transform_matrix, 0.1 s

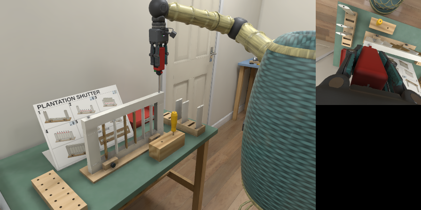R 652 -208 418, 0 -2 -100, 19 98 -2, 42. Base. Camera 113 673 623, 48 -78 -39, -85 -53 0
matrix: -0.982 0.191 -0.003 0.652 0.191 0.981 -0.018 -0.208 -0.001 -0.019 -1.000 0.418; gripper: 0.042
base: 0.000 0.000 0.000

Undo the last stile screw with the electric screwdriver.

matrix: -0.982 0.190 -0.011 0.653 0.191 0.982 -0.016 -0.208 0.008 -0.018 -1.000 0.411; gripper: 0.032
